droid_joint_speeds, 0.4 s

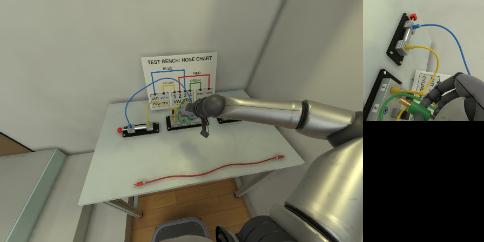R joints 129 56 53 120 72 39 -173, 519 -108 166, 43 -23 -87, 52 85 3, 2, tips 15 28 90, 15 47 92, 5 37 53, -8 36 47. Torso joints 760. Base. Camera 128 -14 581, 66 -10 -74, -15 -99 0

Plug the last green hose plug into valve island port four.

[-0.17, 0.00, -0.30, -0.20, -1.30, -0.26, 0.44, 1.00, 0.000, 0.000, 0.000, 0.000, 0.000, 0.000, 0.000, 0.000, 0.000, 0.000, 0.000, 0.000, 0.001, 0.000, 0.000, 0.000]
